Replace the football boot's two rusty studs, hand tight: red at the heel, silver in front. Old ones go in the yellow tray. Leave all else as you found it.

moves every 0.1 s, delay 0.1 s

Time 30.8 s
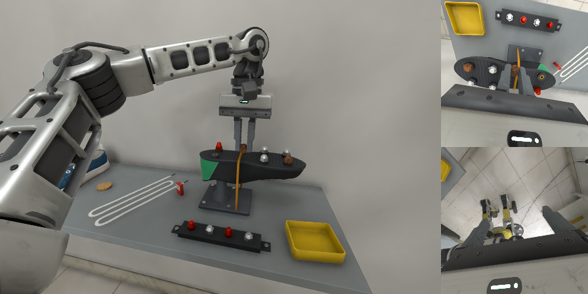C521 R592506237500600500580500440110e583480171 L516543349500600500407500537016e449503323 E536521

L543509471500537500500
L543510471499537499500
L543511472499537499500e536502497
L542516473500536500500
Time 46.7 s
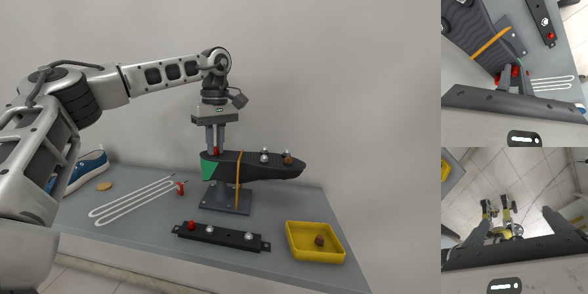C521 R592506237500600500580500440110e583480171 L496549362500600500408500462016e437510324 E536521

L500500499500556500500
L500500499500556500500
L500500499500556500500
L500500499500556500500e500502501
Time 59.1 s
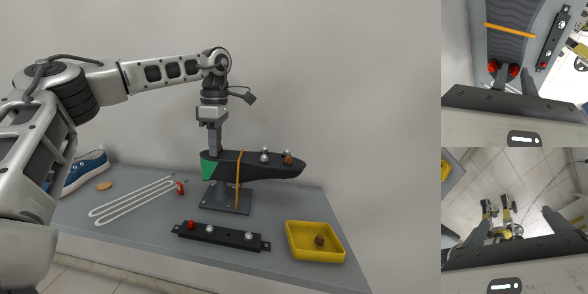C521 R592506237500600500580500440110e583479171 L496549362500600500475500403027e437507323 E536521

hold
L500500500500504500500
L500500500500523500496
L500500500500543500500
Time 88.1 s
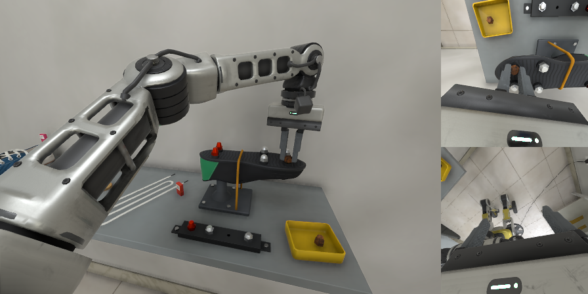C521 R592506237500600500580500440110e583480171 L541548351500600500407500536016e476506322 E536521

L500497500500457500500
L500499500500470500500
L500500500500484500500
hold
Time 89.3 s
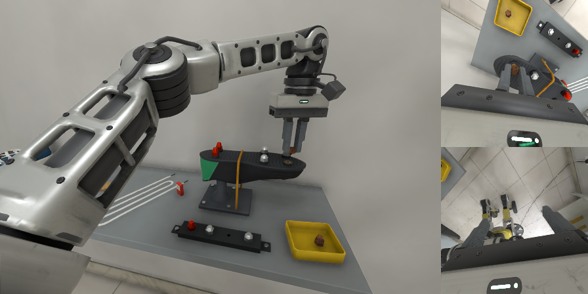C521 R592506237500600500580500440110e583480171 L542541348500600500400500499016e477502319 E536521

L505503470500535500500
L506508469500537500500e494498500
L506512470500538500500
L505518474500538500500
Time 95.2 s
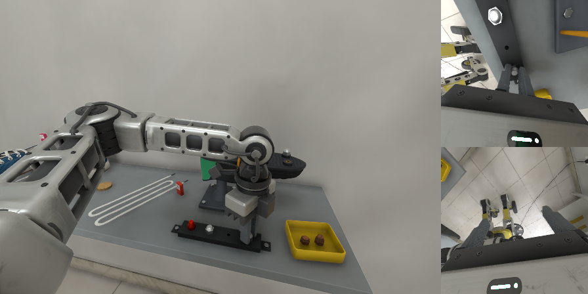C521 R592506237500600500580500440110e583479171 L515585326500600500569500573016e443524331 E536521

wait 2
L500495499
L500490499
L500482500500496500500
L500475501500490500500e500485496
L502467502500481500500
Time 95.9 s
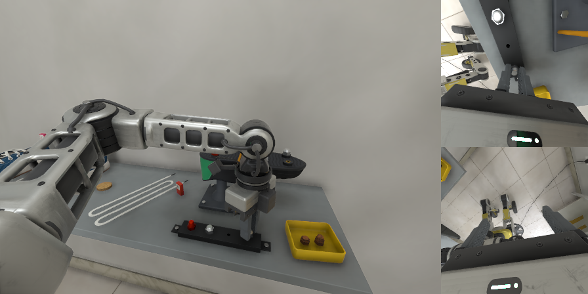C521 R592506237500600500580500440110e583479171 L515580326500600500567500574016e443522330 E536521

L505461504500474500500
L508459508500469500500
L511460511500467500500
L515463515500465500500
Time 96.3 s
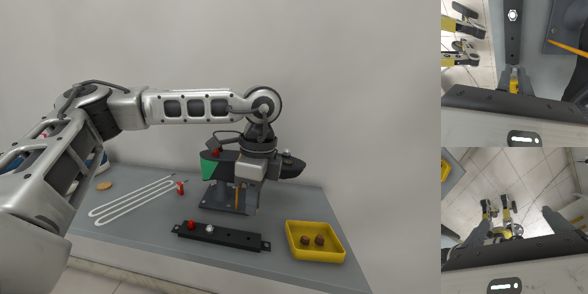C521 R592506237500600500580500440110e583479171 L517564328500600500536500593016e445515328 E536521

L519466518500464500500
L523469521500463500500e528481493
L525473524500463500500e532482492
L526476525501463500500
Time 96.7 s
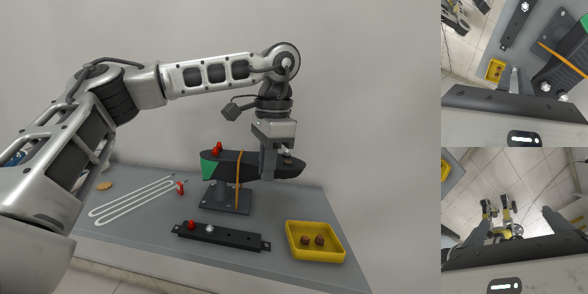C521 R592506237500600500580500440110e583479171 L525549335500600500483500599016e455507326 E536521

L527478526501464500500
L526481525501466500500
L523486522501468500500
L515496516501470500500
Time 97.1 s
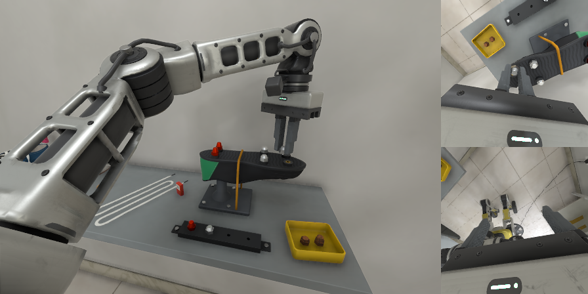C521 R592506237500600500580500440110e583480171 L537540346500600499435500576016e471502321 E536521

L508504509500474499500
L503505504500485499500
hold
L501501500
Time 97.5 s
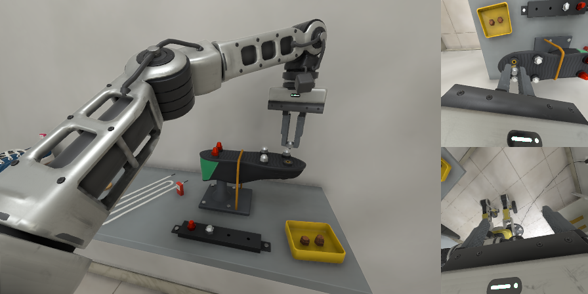C521 R592506237500600500580500440110e583479171 L541539351500600500412500548016e479503320 E536521

hold
hold
hold
L499508500
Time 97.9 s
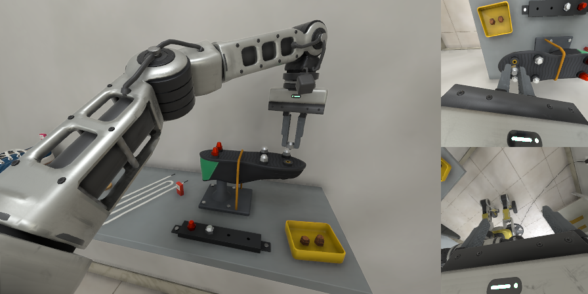C521 R592506237500600500580500440110e583480171 L541540351500600500412500548016e479503320 E536521

L499517500
L500519501
L500516500
L500511500
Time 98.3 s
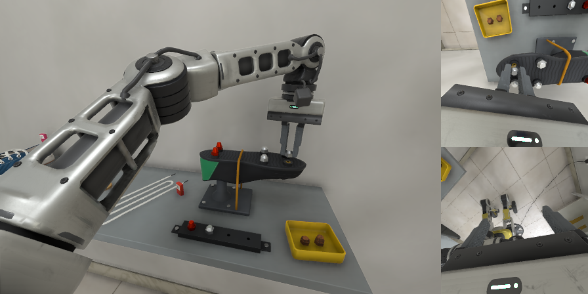C521 R592506237500600500580500440110e583480171 L541546351500600500412500548016e477505321 E536521

L500507500
L500504500
hold
hold
L500501500500523500500
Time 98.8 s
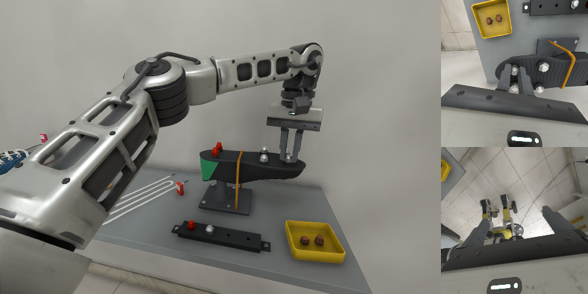C521 R592506237500600500580500440110e583480171 L541548351500600500412500548016e476506322 E536521

L500501500500546500500
L500501500500555500500
L500501500500556500500e499502501
L500501500500556500500
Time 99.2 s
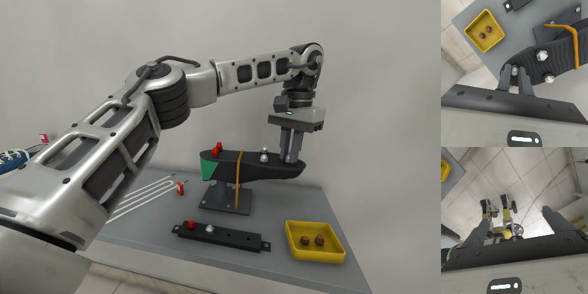C521 R592506237500600500580500440110e583480171 L541548351500600500449500586016e476508323 E536521

L500501500500556500500
L500501500500556500500
L500501500500556500500
L500501500500556500500
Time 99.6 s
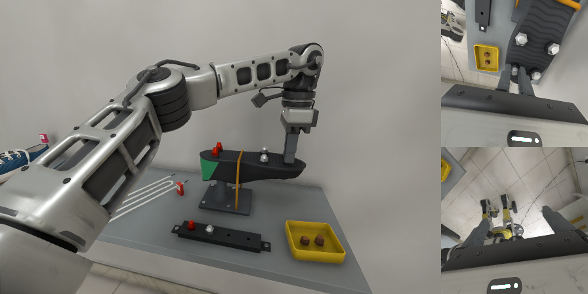C521 R592506237500600500580500440110e583480171 L541548351500600500529500596016e476509324 E536521

L500501500500556500500
L500501500500556500500
L500501500500556500500
L500501500500556500500e501502501
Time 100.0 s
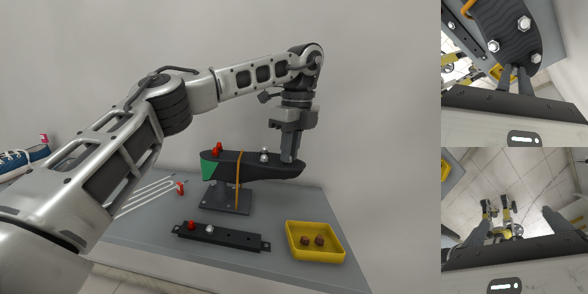C521 R592506237500600500580500440110e583480171 L541549351500600500591500542016e476512325 E536521

L500501500500556501500
L500501500500555501500
L500501500500555500500
L499501500500555500500
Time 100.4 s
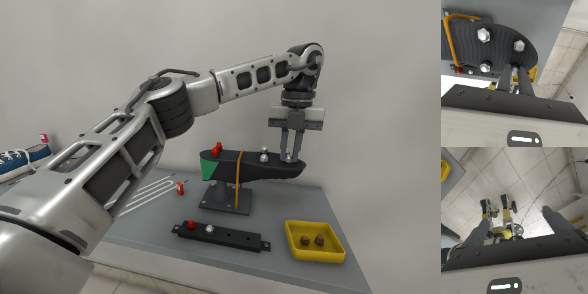C521 R592506237500600500580500440110e583479171 L541548351500600500592500462016e477513325 E536521

L499501500500552500511
L499501500500532501500
L500501500500512500500
L501500500500502500500
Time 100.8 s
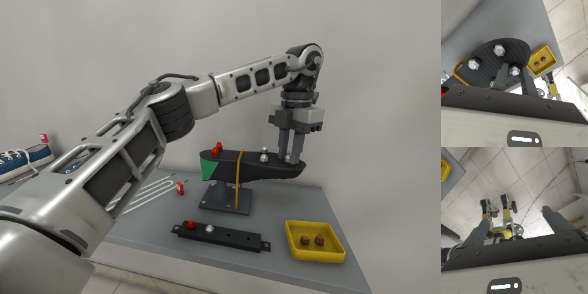C521 R592506237500600500580500440110e583479171 L541549351500600500547500412027e477514326 E536521

hold
hold
L500499500500477500500
L500499500500454500500e498494498
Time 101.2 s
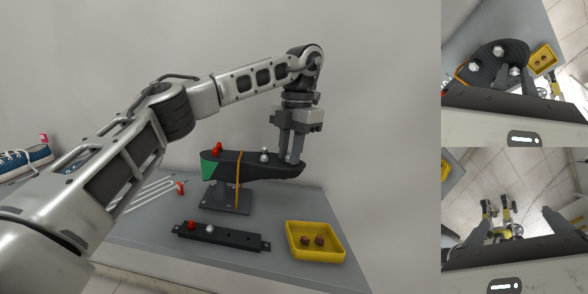C521 R592506237500600500580500440110e583479171 L541549351500600500546500411027e477514326 E536521

L500500500500445500500
L500500499500444500500
L500500500500444500500
L500500500500444500500
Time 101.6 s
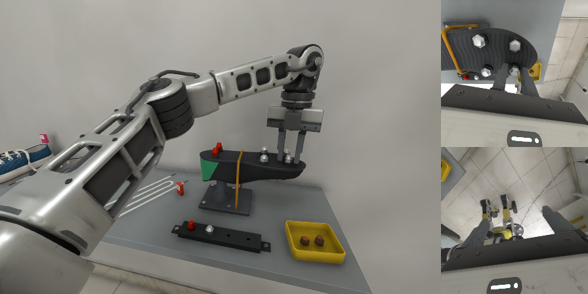C521 R592506237500600500580500440110e583480171 L541549351500600500594500466027e476513325 E536521

L500500500500444500500
L500500500500444500500
L500500500500444500500
L500500500500444500500e499493497
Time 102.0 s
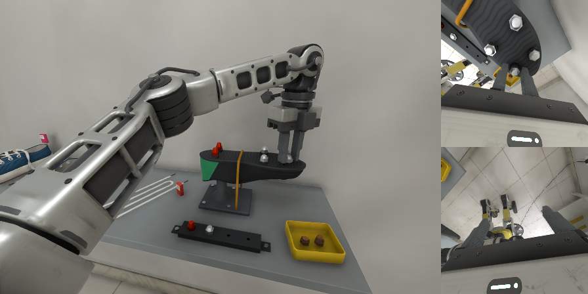C521 R592506237500600500580500440110e583480171 L541549351500600500588500547027e476512325 E536521

L500499500500445500500
L500499500501445500500
L500500500501444500500
L500500500500444499500
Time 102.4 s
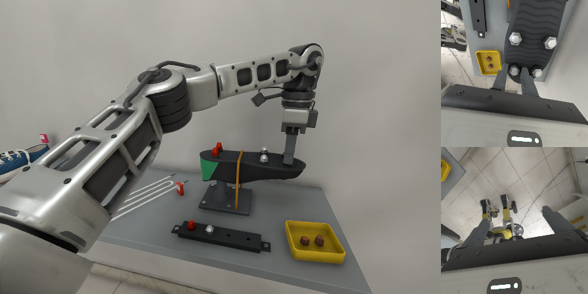C521 R592506237500600500580500440110e583480171 L541549351500600500525500597027e476509324 E536521

L500500500500444499500
L500500500500444500500
L500500500500444500500
L500499500500444500500e501493496
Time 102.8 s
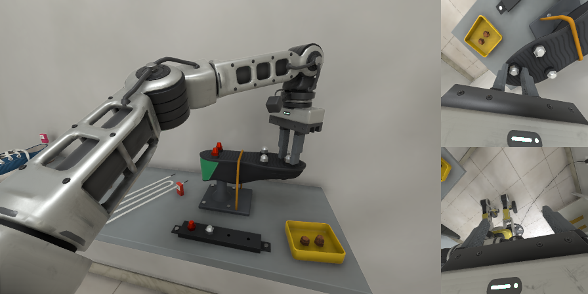C521 R592506237500600500580500440110e583480171 L541549351500600500445500583027e476508323 E536521

L499500500500444500500
L500500500500445500500
L500500500500445500500
L500499500500444500500
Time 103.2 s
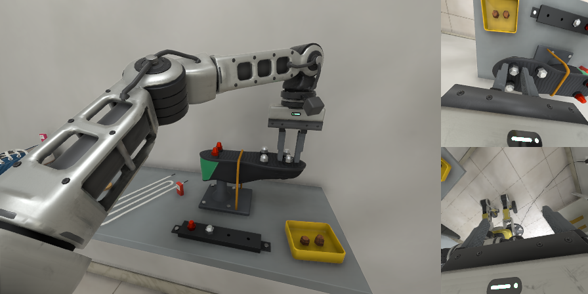C521 R592506237500600500580500440110e583480171 L541549351500600500401500516027e476505322 E536521

L500500500500444500500e501492495
L500500500500444500500
L500499500500445500500
L500500500500450500500
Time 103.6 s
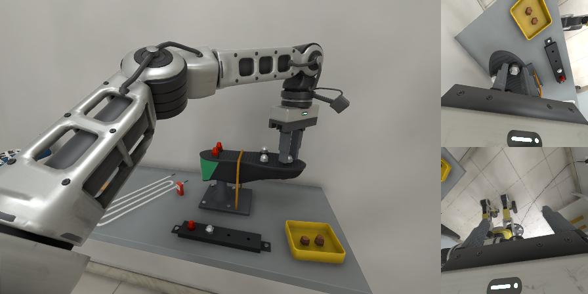C521 R592506237500600500580500440110e583480171 L541548351500600500422500437027e476503320 E536521

L500500500500469500500
hold
hold
L500500500500500500473
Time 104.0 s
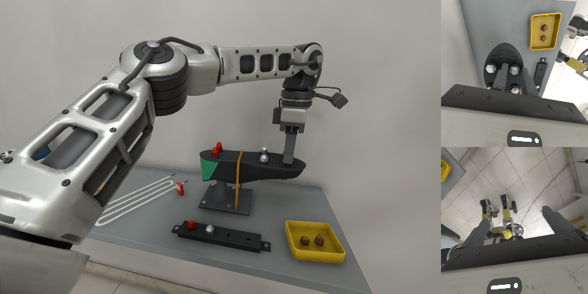C521 R592506237500600500580500440110e583480171 L541548351500600500460500408027e477501319 E536521

hold
hold
hold
L500500500500504500500
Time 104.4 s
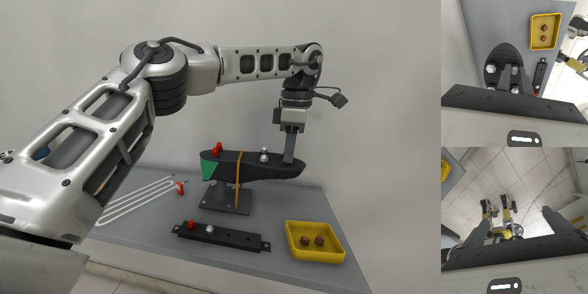C521 R592506237500600500580500440110e583480171 L541548351500600500460500408016e477501319 E536521

L500500500500524500500
L500500500500544500500
L500500500500553500500
L500500500500555500500
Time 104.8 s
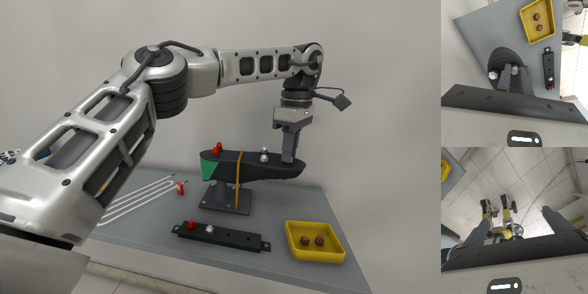C521 R592506237500600500580500440110e583480171 L541548351500600500425500434016e477503320 E536521

L500500500500556500500
L500500500500556500500
L500500500500556500500e499503502
L500500500500556500500
